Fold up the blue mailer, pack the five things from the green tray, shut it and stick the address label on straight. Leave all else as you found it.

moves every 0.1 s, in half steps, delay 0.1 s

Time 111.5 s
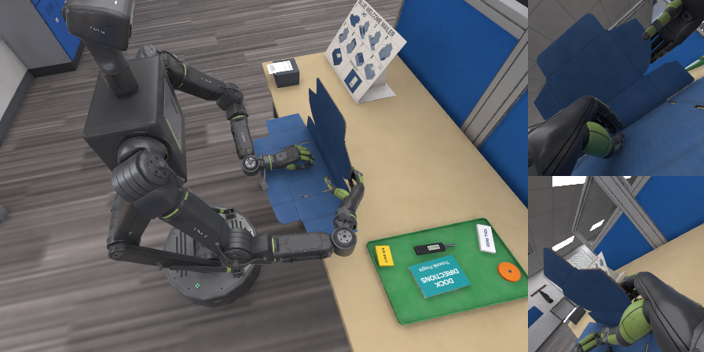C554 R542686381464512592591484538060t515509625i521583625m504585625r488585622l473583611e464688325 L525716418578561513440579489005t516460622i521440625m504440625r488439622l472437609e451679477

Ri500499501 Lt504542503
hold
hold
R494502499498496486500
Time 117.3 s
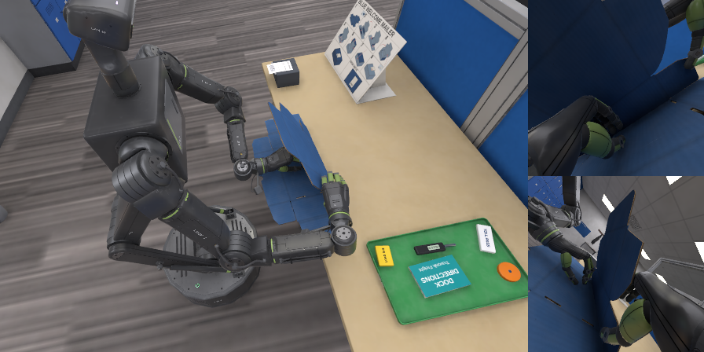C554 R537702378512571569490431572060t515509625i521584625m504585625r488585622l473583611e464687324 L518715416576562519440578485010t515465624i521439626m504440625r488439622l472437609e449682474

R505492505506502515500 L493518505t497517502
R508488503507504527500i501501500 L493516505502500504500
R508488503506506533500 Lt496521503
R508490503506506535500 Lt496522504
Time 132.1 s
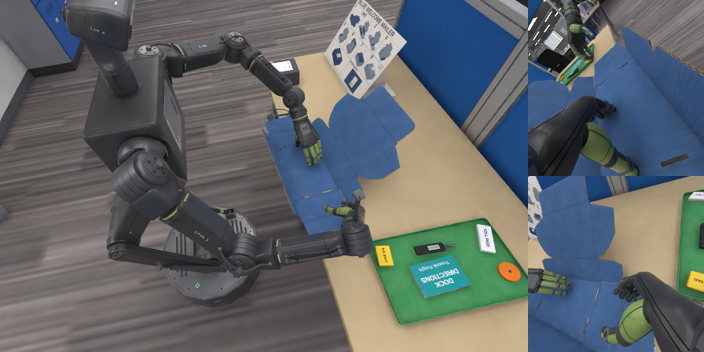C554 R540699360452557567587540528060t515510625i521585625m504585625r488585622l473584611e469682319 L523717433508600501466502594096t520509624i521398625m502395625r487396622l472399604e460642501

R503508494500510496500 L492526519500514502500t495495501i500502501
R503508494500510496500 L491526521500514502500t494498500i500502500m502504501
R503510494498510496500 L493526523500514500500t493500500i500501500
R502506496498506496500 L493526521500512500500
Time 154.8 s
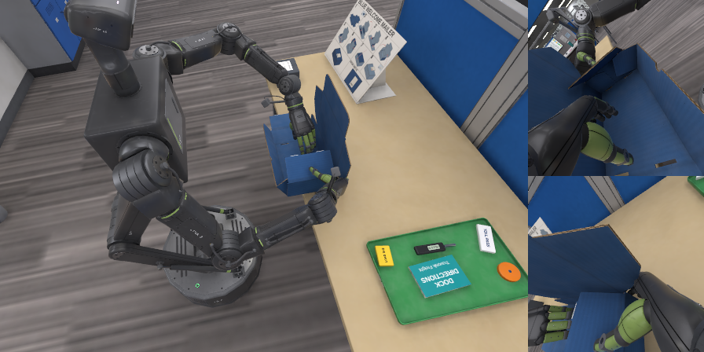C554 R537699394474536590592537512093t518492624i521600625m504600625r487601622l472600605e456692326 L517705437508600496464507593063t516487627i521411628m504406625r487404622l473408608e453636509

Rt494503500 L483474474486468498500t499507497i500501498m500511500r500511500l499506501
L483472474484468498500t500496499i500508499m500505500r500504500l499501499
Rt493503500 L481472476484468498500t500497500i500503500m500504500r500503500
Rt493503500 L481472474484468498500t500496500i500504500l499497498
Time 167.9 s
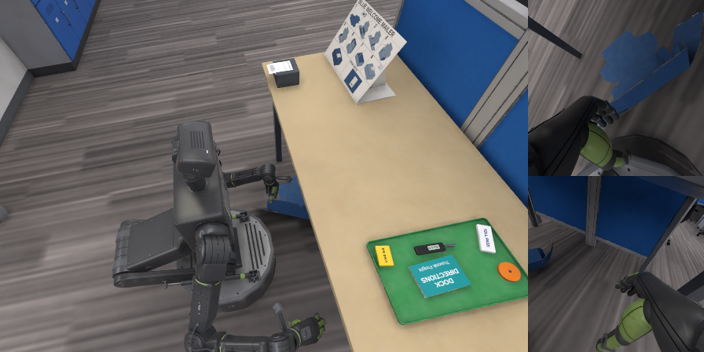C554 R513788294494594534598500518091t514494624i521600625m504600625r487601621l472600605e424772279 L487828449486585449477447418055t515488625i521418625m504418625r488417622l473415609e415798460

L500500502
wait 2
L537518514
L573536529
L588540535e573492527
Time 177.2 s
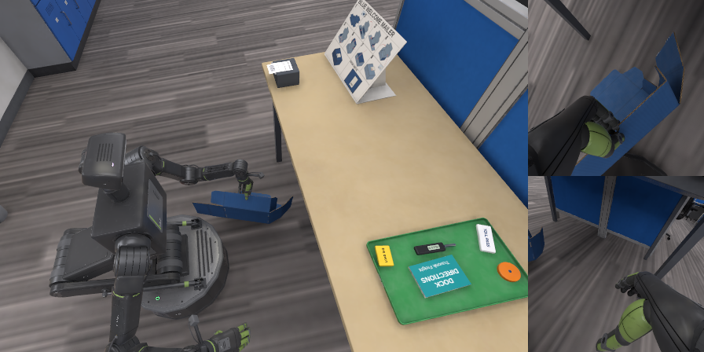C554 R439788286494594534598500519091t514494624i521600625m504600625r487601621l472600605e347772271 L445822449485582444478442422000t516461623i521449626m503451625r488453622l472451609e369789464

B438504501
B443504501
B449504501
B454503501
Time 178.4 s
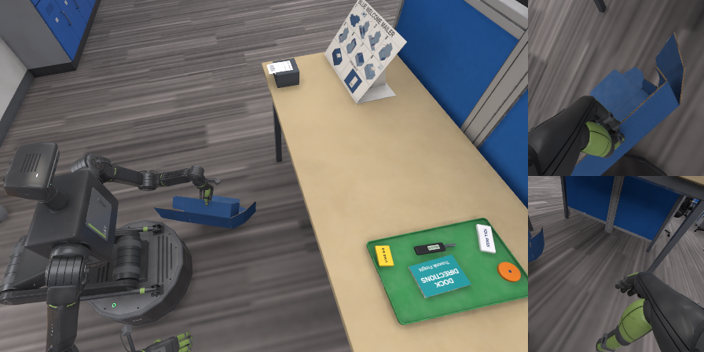C554 R395788281493594534598500519091t514494624i521600625m504600625r487601621l472600605e306772266 L400822444485582444478442422000t516461623i521449626m504451625r488453622l472451609e328789459

hold
hold
hold
L500498500
R500492502e500494500 L500494500e500494500
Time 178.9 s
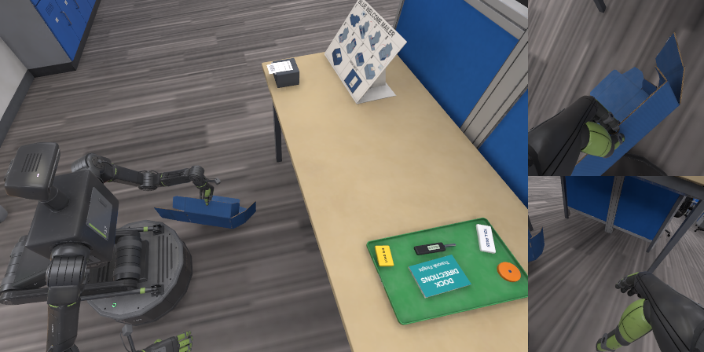C554 R395788281494594534598500519091t514494624i521600625m504600625r487601621l472600605e306772266 L400822444485582444478442421000t516461623i521449626m504451625r488453622l472451609e328789459

R500484502e500486500 L502486502e500486500
R502478500e500480500 L502480502e500478500
R502474500e500474500 L500474500e500474500
R500466502e500468500 L500468500e500468500
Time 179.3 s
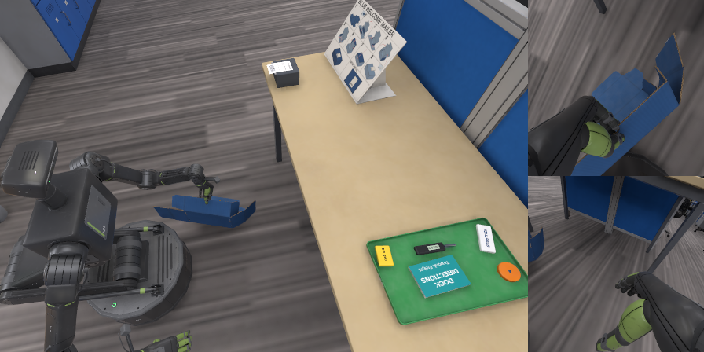C554 R395784281494594534598500519091t514494624i521600625m504600625r487601621l472600605e306768266 L400818444485582444478442422000t516461623i521449626m504451625r488453622l472451609e328785459

R500460502e500462500 L500462502e500462500
R500454500e500458500 L502456502e502458500
R502450500e502456498 L500450502e502456500
R502446502e502454496 L500446500e504456500
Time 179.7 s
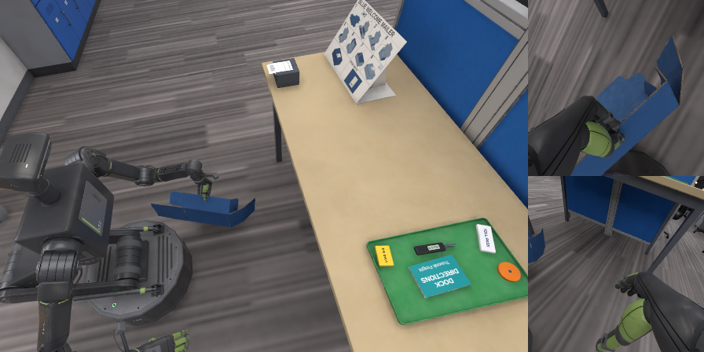C554 R395774281494594534598500519091t514494624i521600625m504600625r487601621l472600605e307759265 L400808444485582444478442421000t516461623i521449626m504451625r488453622l472451609e329776459

R500452502e500456498 L500454500e502458500
R500456502e500458500 L502456500e502458500
R500458500e500460500 L500458502e500458500
R502458500e500460500 L500458502e500458500
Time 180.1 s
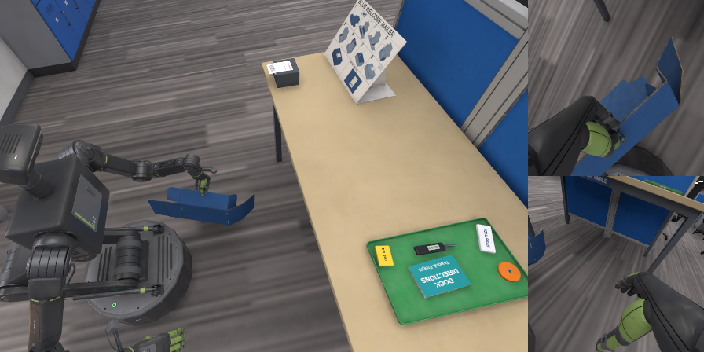C554 R395764281493594534598500519091t514494624i521600625m504600625r487601621l472600605e307750265 L400798444485582444478442422000t516461623i521449626m504451625r488453622l472451609e329767459

R502458502e500458500 L500460502e500458500
R500456502e500458500 L502458502e500458500
R500458502e500460500 L500460500e500458500
R500458502e500460500 L500458500e500460500
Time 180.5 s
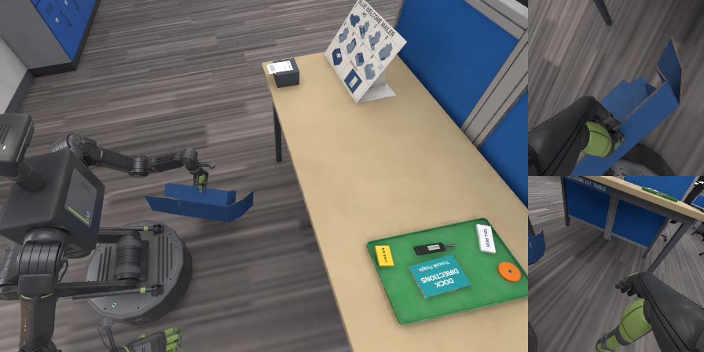C554 R395755281493594534598500519091t514494624i521600625m504600625r487601621l472600605e307740265 L400789444485582444478442422000t516461623i521449626m504451625r488453622l472451609e329757459

R500458502e500460500 L500458502e500460500
R500458500e500460500 L502460502e500460500
R502460500e500460500 L502462500e500460500
R502460502e500460500 L500462500t500465481i497527485m501508496e500460500
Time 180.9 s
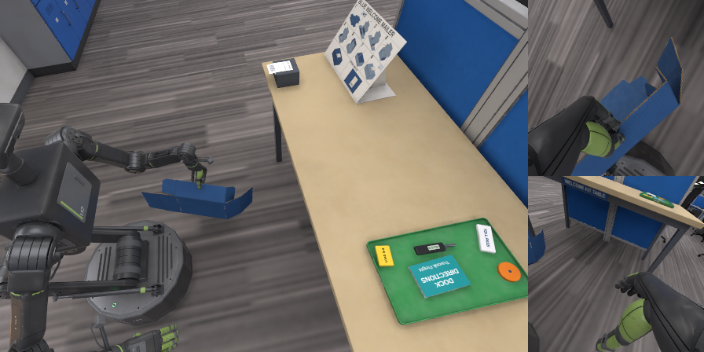C554 R395746281494594534598500519091t514494624i521600625m504600625r487601621l472600605e307732265 L400780444485582444478442421000t516461623i521449626m504451625r488453622l472451609e329749459

R500460502e500460500 L500460502e500460500
R500460502e500460502 L500460502e500460500
R500456502e500460500 L500456502e500458500
R500456502e500458500 L500458502e500458500
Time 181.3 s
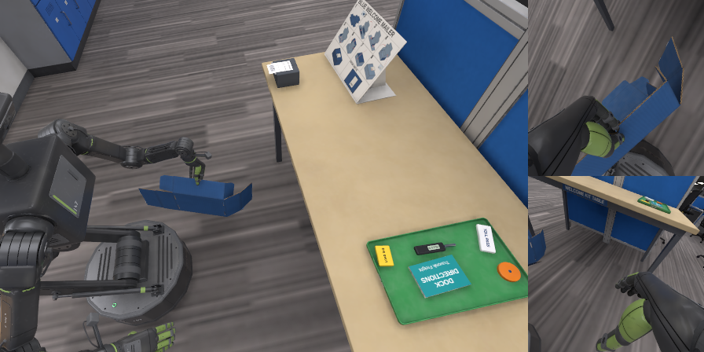C554 R395737281493594534598500519091t514494624i521600625m504600625r487601621l472600605e307723265 L400771444485582444478442421000t515461623i521449626m503451625r488453622l472451609e329740459

R500454502e500458500 L500456502e500458500
R500456502e500458500 L500458502e500458500
R500456502e500458500 L500456500e500458500
R500458500e500458500 L500458500e500458500
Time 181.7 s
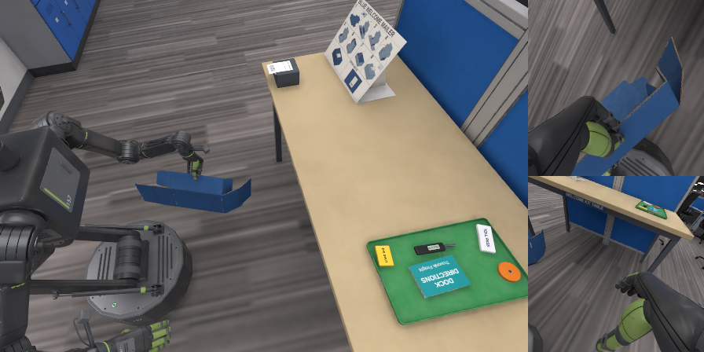C554 R395728281493594534598500519091t514494624i521600625m504600625r487601621l472600605e307714265 L400762444485582444478442421000t515461623i521449626m503451625r488453622l472451609e329731459

R500458500e500458500 L500458502e500458500
R500456502e500458500 L500458502e500458500
R500456502e500458500 L500456502e502458500
R500456502e500458500 L502456502e502458500
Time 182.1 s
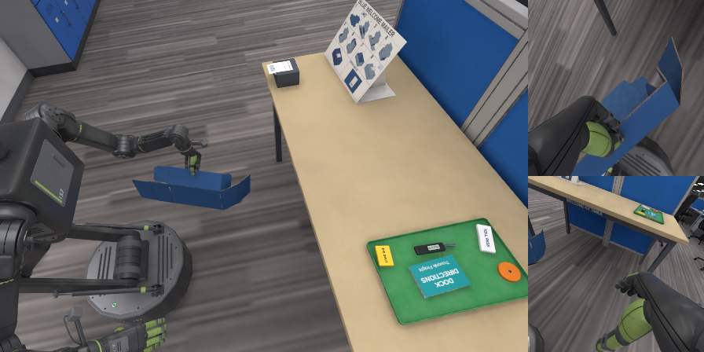C554 R395719281493594534598500519091t514494624i521600625m504600625r487601621l472600605e307704265 L400753444485582444478442421000t515461623i521449626m503451625r488453622l472451609e329721459

R500456502e500458500 L502458502e500458500
R500458502e500458500 L500460500e500458500
R500458502e500460500 L498458500e500458500
R500458502e500460500 L500456502e500458500
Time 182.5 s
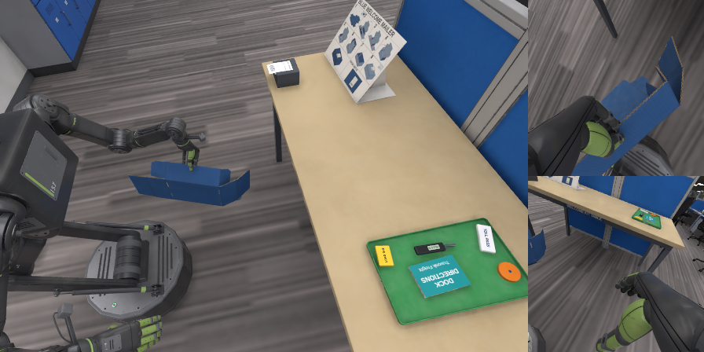C554 R395710281493594534598500519091t514494624i521600625m504600625r487601621l472600605e307695265 L400744444485582444478442422000t515461623i521449626m503451625r488453622l472451609e329712459

R500456502e500458500 L500456502e500458500
R500456502e500458500 L500458502e500458500
R500456502e500458500 L500458502e500458500
R500456502e500458500 L500458502e500458500
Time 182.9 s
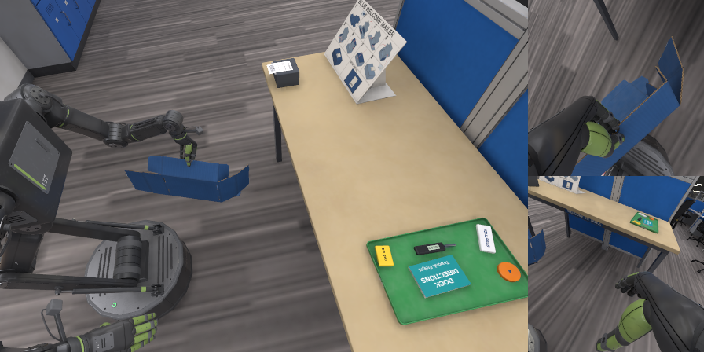C554 R395701281493594534598500519091t514494624i521600625m504600625r487601621l472600605e307686265 L401735444485582444478442422000t515461623i521449626m503451625r488453622l472451609e329703459

R500460502e500460502 L500460502e500458500
R500466502e498462504 L500466502e498460500
R498472502e498466504 L498472502e496466500
R498478502e498476502 L498480502e498476500
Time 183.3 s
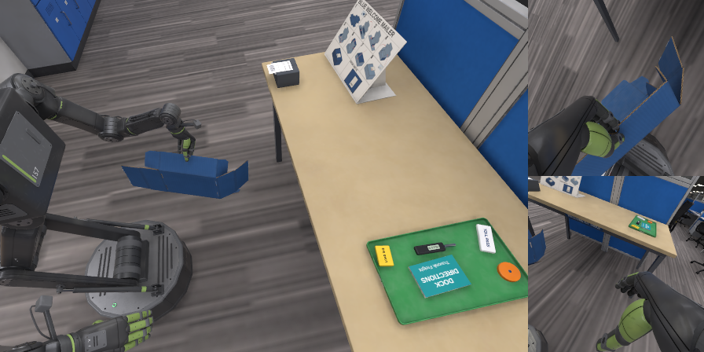C554 R395693281493594534598500519091t514494624i521600625m504600625r487601621l472600605e306678266 L401727444485582444478442422000t515461623i521449626m503451625r488453622l472451609e328694459

R498486502e500488500 L500486502e500488500
Le502496500
Lt500466481
hold
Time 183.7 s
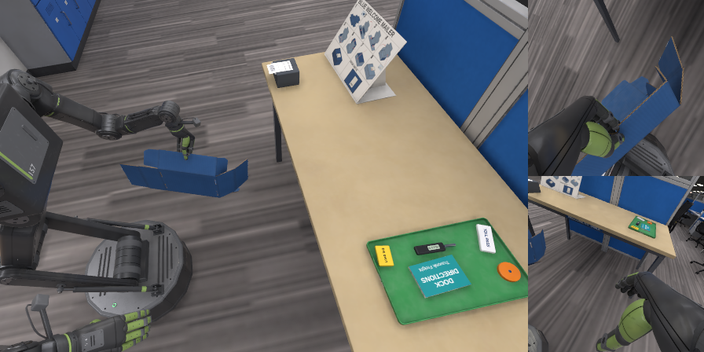C554 R395692281493594534598500519091t514494624i521600625m504600625r487601621l472600605e306676266 L401726444485582444478442422000t515461623i521449626m503451625r488453622l472451609e328693459

hold
R513482506506500501500 L501470494505506495500
R527468509514500502500 L504442486509514489500
R531462510516500504500 L506432485512516487500
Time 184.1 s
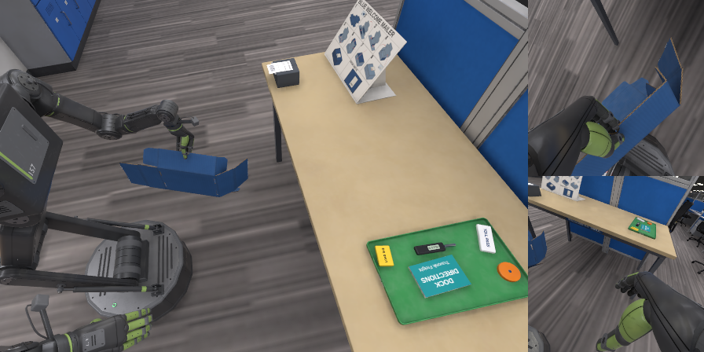C554 R398689283493592539598500519091t514494624i521600625m504600625r487601621l472600605e310675264 L401720442486584448472446421000t515461623i521449626m503451625r488453622l472451609e329692459

R531464512516502504500 L506434485512516487500e518482520
R531464514516502502500 L506434487512516487500e523466547
R531462514516500502500 L506434487512516487500e527454562
R531464512514500504500 L504434486512514487500e529448558
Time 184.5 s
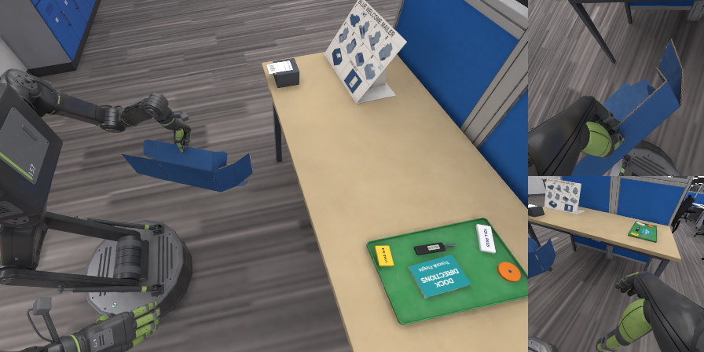C554 R405681285491586550598500519091t514494624i521600625m504600625r487601621l472600605e319673261 L403706439489590458457457420000t515461623i521449626m503451625r488453622l472451609e334686468

R531464512514500504500 L504434484510514487500e532446550
R529464512516500502500 L504434484510516487500e533444544
R529464512516502502500 L504434486512516487500e534442538
R531464512516502502500 L504434486512516487500e534440532
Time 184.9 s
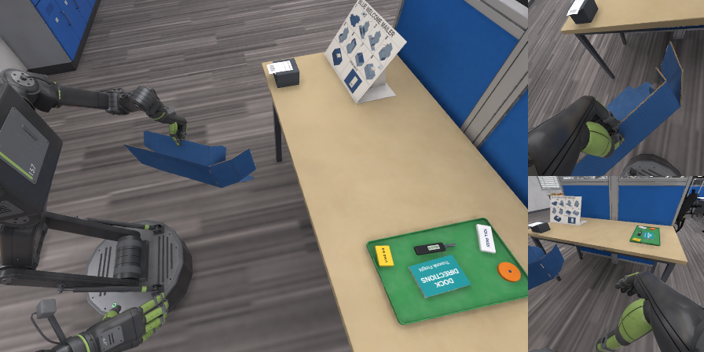C554 R412674288489580559598500519091t514494624i521600625m504600625r487601621l472600605e327669258 L404692436494594467445469422000t515461623i521449626m503451625r488453622l472451609e341673478

R531464514516502502500 L504436486509516489500e535440528
R529464514516502502500 L504434486510516487500e533440524
R527466511514500502500 L504434486512516487500e532440518
R515478506510500501500 L504434486512516487500e531438514
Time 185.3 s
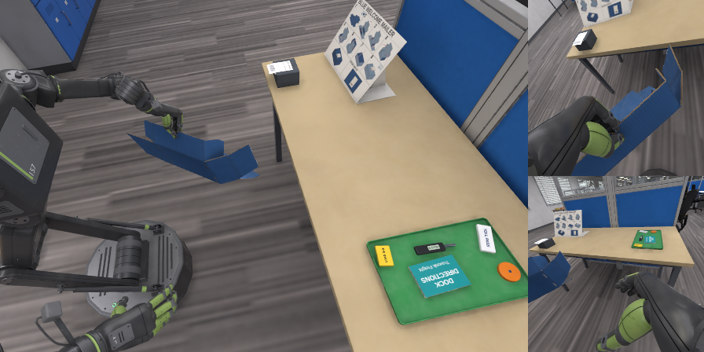C554 R419666291487572568598500518091t514494624i521600625m504600625r487601621l472600605e334666257 L406679433499597476433482428000t515461623i521449626m503451625r488453622l472451609e349660483

L504434486512516487500t499466482i497528485e529440510
L502434484510516487500e527442507
L502434484510516487500e526442505
L502438486512514487500e524436503
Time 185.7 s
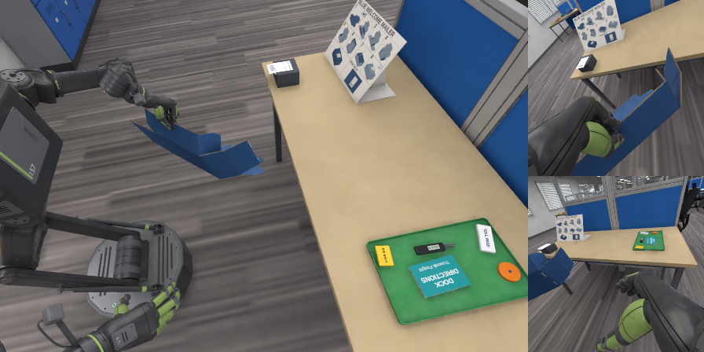C554 R420665291487570570598500518091t514494624i521600625m504600625r487601621l472600605e335666257 L407665430506599484424494435000t515461623i521449626m503451625r488453622l472451609e355647485

L504442484512516485500e517430508
L502446484512516485500e513432506
L500448484512516487500e512440501
L500452482512516487500e510442499
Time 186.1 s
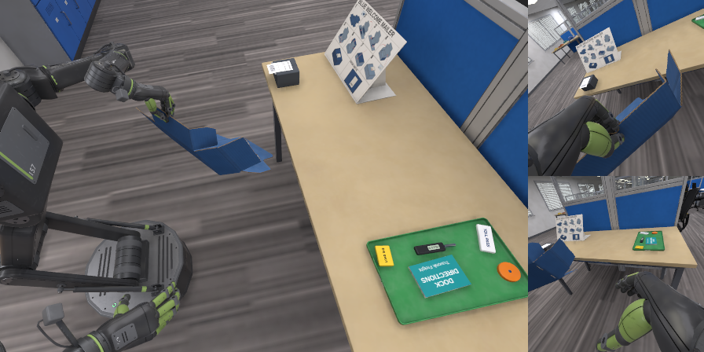C554 R420665291487571570598500518091t514494624i521600625m504600625r487601621l472600605e335666257 L408653426515599492417508445000t515461623i521449626m503451625r488453622l472451609e358633485

L500458480512516485500e508444497
L500462480512516485500e506450497
L500464480512516485500e504454497
L500466480512516485500e502452496
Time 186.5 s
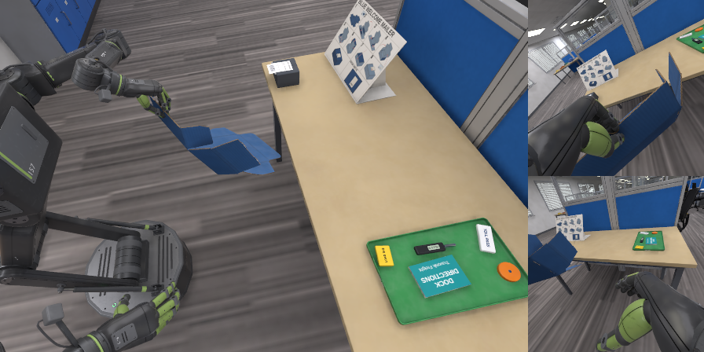C554 R420666291487571570598500518091t514494624i521600625m504600625r487601621l472600605e335666257 L409645422524597499413522457000t515461623i521449626m503451625r488453622l472451609e359621485

L498470480512518485500e498450496
L498468480512518485500e499452492
L500470480512516485500e501462490
L500470480512516485500e503474488
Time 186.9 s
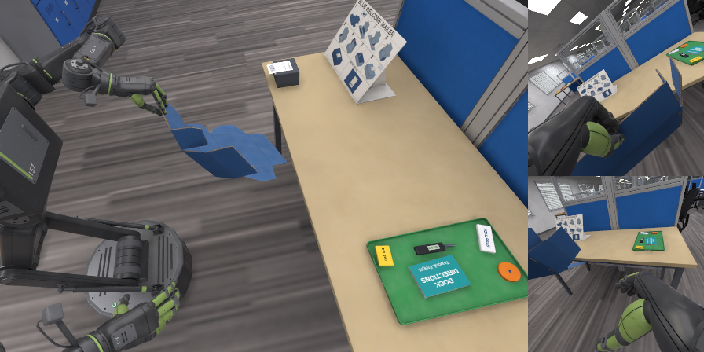C554 R420665291487571570598500518091t514494624i521600625m504600625r487601621l472600605e335666257 L410639417534594504411534471000t515461623i521449626m503451625r488453622l472451609e359611483

L498468480512516485500e505484489
L498468480512516485500e505486491
L498470480512516485500e503482492
L498470480512518483500e501484494
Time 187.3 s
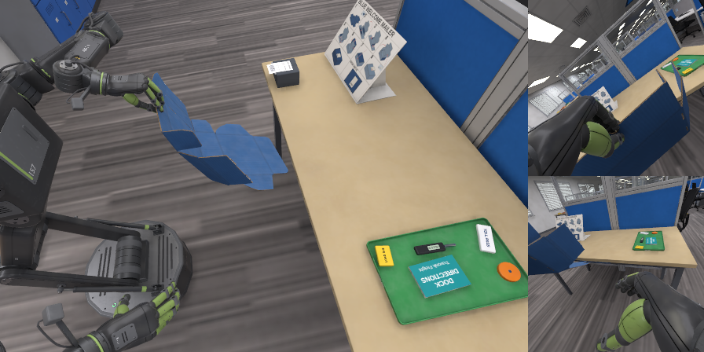C554 R420665291487571570598500518091t514494624i521600625m504600625r487601621l472600605e335666257 L411633412545589508412545485000t515461623i521449626m503451625r488453622l472451609e360608481

L498470480512518483500
L500470480512516485500
L500472482512514487500
L499482490507508491500
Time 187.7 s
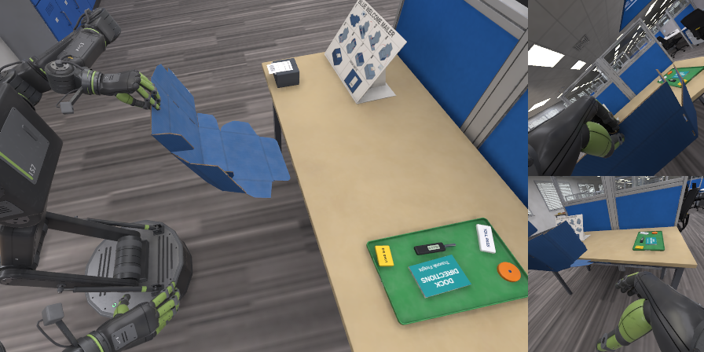C554 R420665291487571570598500518091t514494624i521600625m504600625r487601621l472600605e335666257 L412626407555583510417555501000t515461623i521449626m503451625r488453622l472451609e360605480

hold
hold
hold
hold
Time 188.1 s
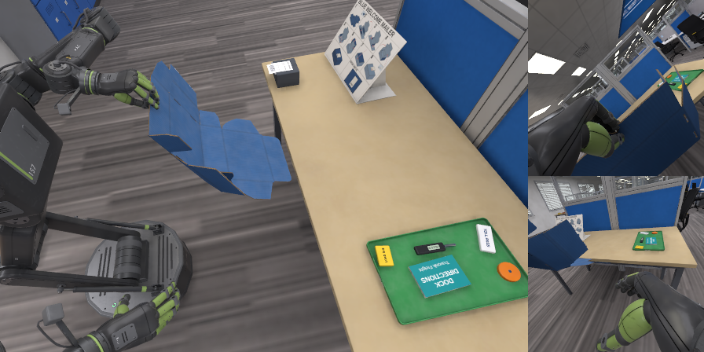C554 R420665291487571570598500518091t514494624i521600625m504600625r487601621l472600605e335666257 L412626407556582510417556502000t515461623i521449626m503451625r488453622l472451609e360604480

L496496502
R496496502 L494494503
R494496501
hold
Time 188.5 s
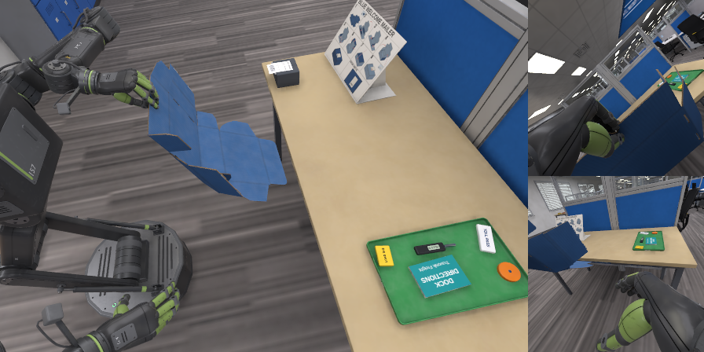C554 R419665291487571570598500518091t514494624i521600625m504600625r487601621l472600605e335666257 L411625407556582510417556502000t515461623i521449626m503451625r488453622l472451609e360604480

hold
hold
L498476502
L498454502
L498446502
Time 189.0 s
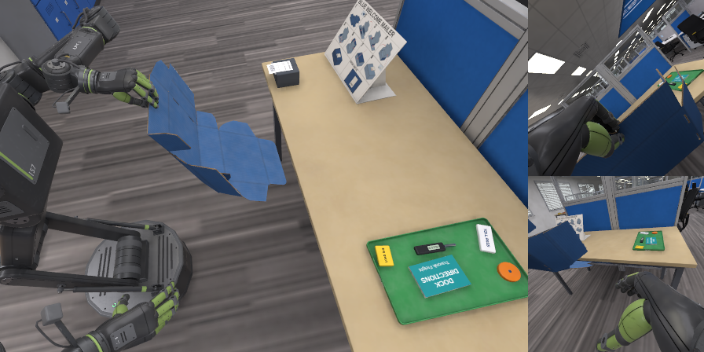C554 R419665291487571570598500518091t514494624i521600625m504600625r487601621l472600605e334666257 L411622407556582510417556502000t515461623i521449626m503451625r488453622l472451609e360602480

L500450500
L506456499e495474495
L514462498
L525468497t500467482i497528484r500506496
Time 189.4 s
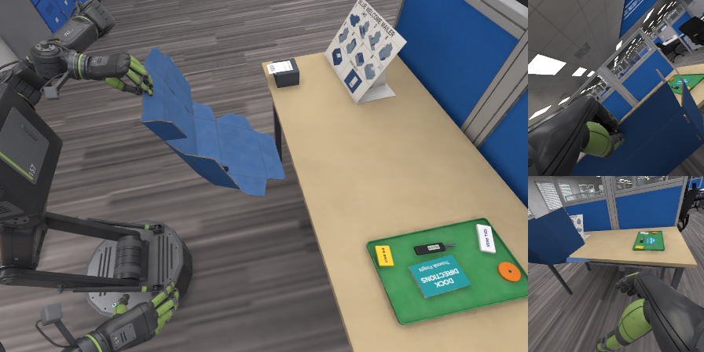C554 R419665291487571570598500518091t514494624i521600625m504600625r487601621l472600605e334666257 L413612407556582510417556502000t515461623i521449626m503451625r488453622l472451609e359597479

L535476494
L541480493
L543484491500502498500t500466483r502504498
L543484491
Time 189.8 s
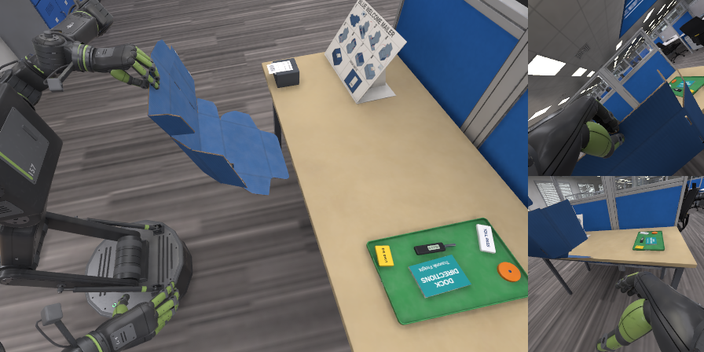C554 R419665291487571570598500518091t514494624i521600625m504600625r487601621l472600605e334666257 L421608405556582510417556502000t515462623i521449626m503451625r486453621l472451609e361597475

L539484493
L523488495r501506497l501502499
hold
hold
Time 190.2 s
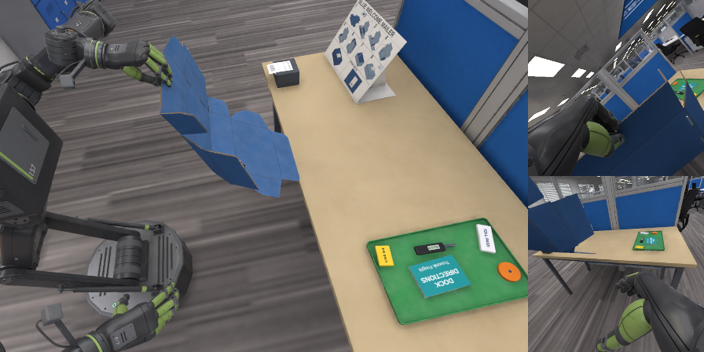C554 R419665291487571570598500518091t514494624i521600625m504600625r487601621l472600605e334666257 L429605403556582510417556503000t515462624i521449626m503451625r487452622l472451609e363597473

L496498503
hold
L498498502 B503500500
B509500500
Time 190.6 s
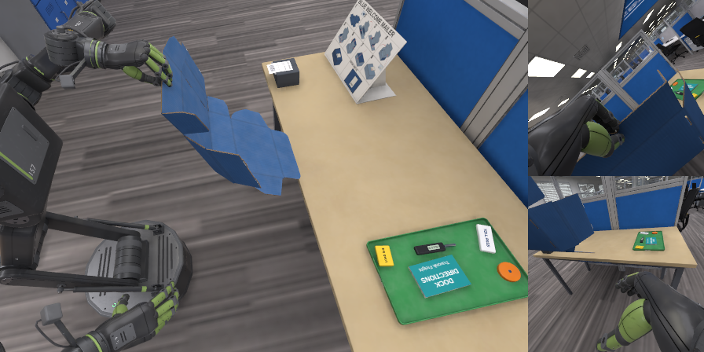C554 R419665291487571570598500518091t514494624i521600625m504600625r487601621l472600605e335666257 L429605403556582510417556503000t515462624i521449626m503451625r486453621l472451609e363597473

B516500500
B522500500
B529501500
B535501500
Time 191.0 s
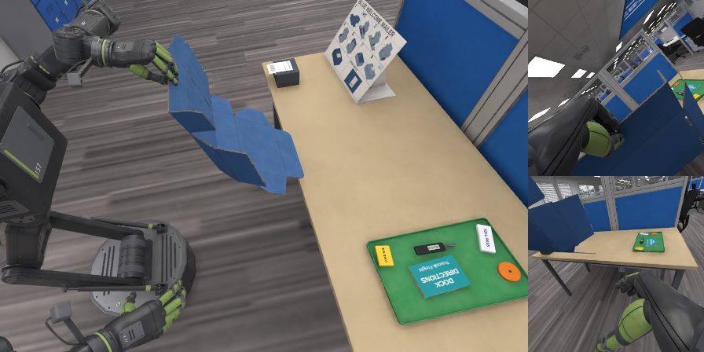C554 R426665292487571570598500518091t514494624i521600625m504600625r487601621l472600605e344666259 L436605404556582510418556503000t515462624i521449626m503451625r486453621l472451609e372597475

B540501500
B544501501
R500498502 B548501501
B552501500
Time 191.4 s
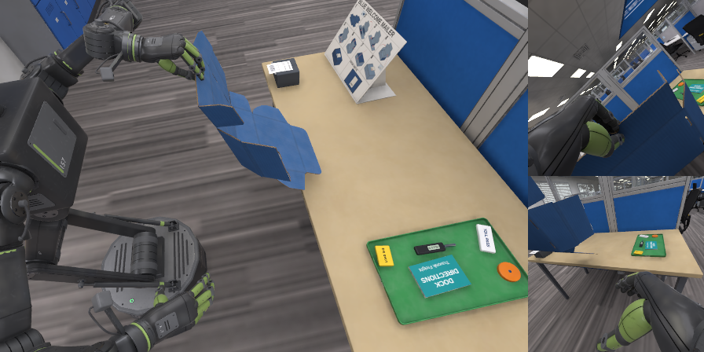C554 R445665297487571570598500518091t514494624i521600625m504600625r487601621l472600605e363666263 L454605409556582510417556503000t515462624i521449626m503451625r486453621l472451609e391597479

Ll500501500 B556501500
B558501500
B560501500
B561501500
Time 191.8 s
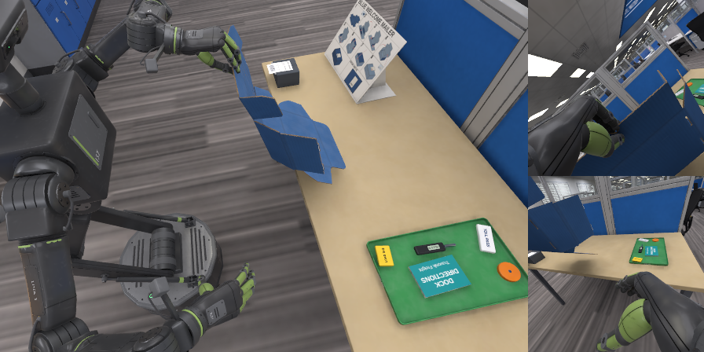C554 R469665302487571570598500518091t514494624i521600625m504600625r487601621l472600605e387666269 L478605414556582510417556503000t515462624i521450626m503451625r486453621l472452609e416597484

B562501501
B561501501
B560501500
B558501500
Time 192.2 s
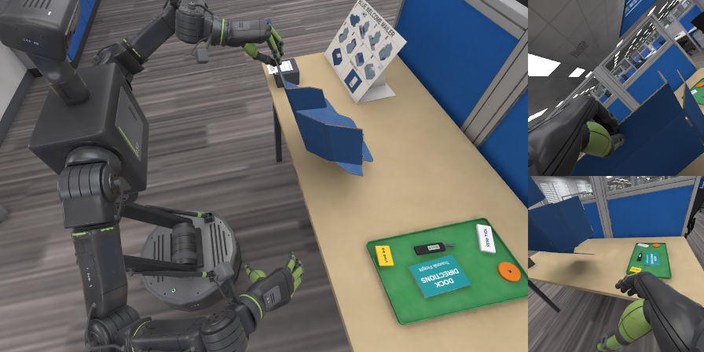C554 R496665308487571570598500518091t514494624i521600625m504600625r487601621l472600605e414666274 L505606420556582510417556503000t515462624i521450626m503451625r486453621l472452609e442597490

B557501500
B554501500
B550501500
B546501500
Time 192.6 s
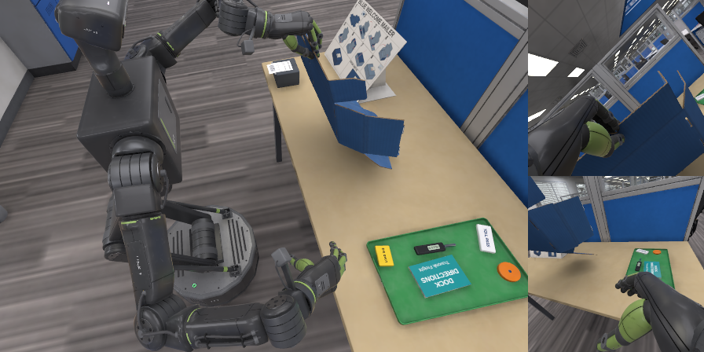C554 R520665313487571570598500518091t514494624i521600625m504600625r487601621l472600605e437666279 L529606425556582510417556503000t515462624i521450626m503451625r486453621l472452609e465597495

B541500500
B536500500
B531501501
B525501500
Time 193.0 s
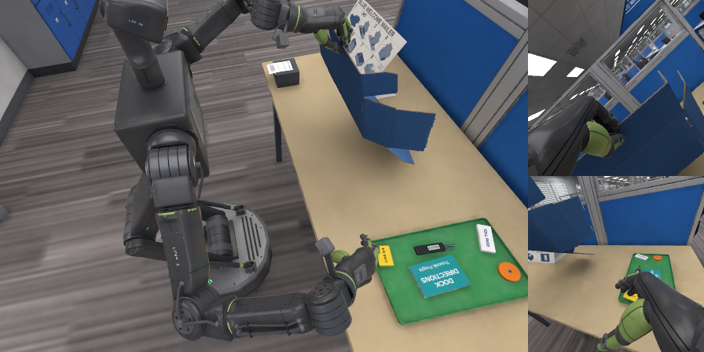C554 R536665317487571570598500518091t514494624i521600625m504600625r487601621l472600605e453666283 L545605429556582510417556503000t515462624i521450626m503451625r486453621l472452609e481597499

B518500500
B511500500
B505500500
hold
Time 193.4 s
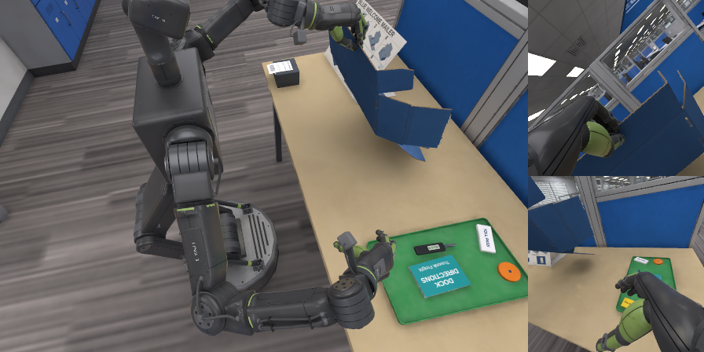C554 R544665318487571570598500518091t514494624i521600625m504600625r487601621l472600605e458666284 L552606431556582510417556502000t515462624i521450626m503451625r486453621l472452609e486597500

hold
hold
hold
hold
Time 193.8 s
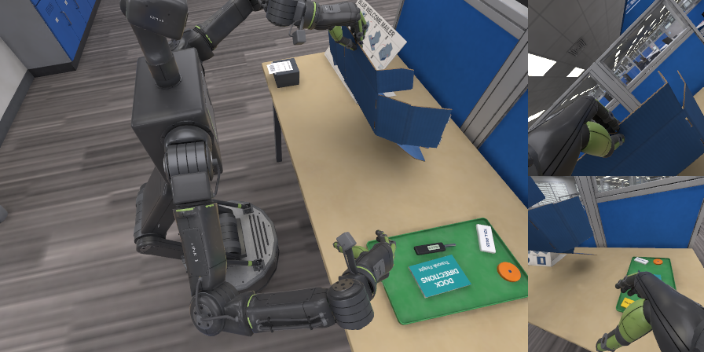C554 R543665318487571570598500518091t514494624i521600625m504600625r487601621l472600605e458666284 L552605430556582510417556503000t515462624i521450626m503451625r486453621l472452609e486597500

hold
hold
Lt499465482l501501500
hold
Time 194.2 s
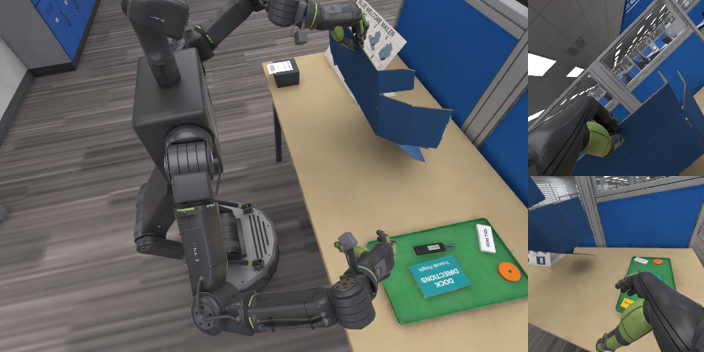C554 R543665318487571570598500518091t514494624i521600625m504600625r487601621l472600605e458666284 L552605430556582510417556503000t515462624i521450626m503451625r486453621l472452609e486597500

L498500502
L496520500500500502500
L495546495499500506500
L493560491499500506500
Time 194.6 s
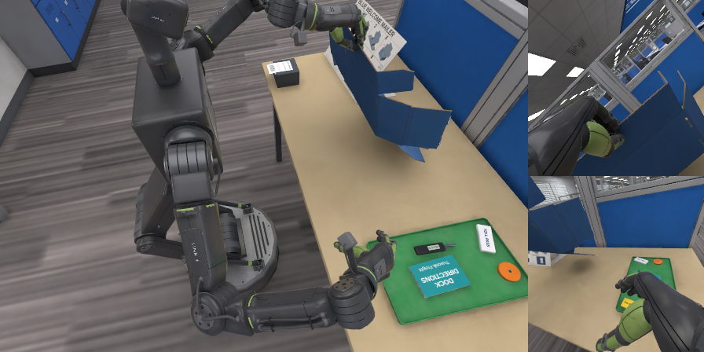C554 R543665318487571570598500518091t514494624i521600625m504600625r487601621l472600605e458666284 L552609430555583510416555502000t514462624i521450626m503451625r486453621l472452609e487599500

L493560491499500506500
L493560493499500508500e511524495
L493558495497500508500e508522497
L490556497497500510500e508526499
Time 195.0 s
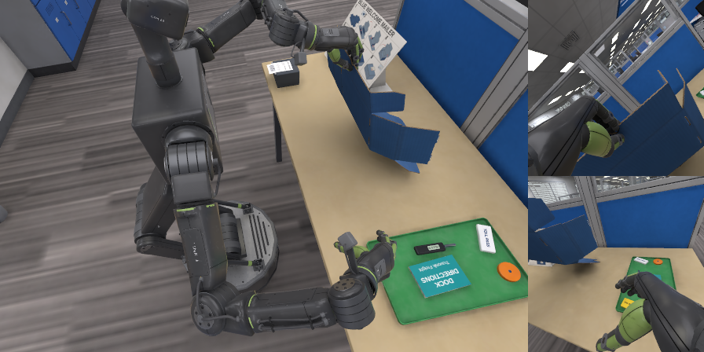C554 R543665318487571570598500518091t514494624i521600625m504600625r487601621l472600605e458666284 L551623428550586509413550502000t514462624i521450626m503451625r486453621l472452609e490605499

L492556501499500512500e506524499
L492554501498500514500
L490552501498500514500
L490552501496500514500
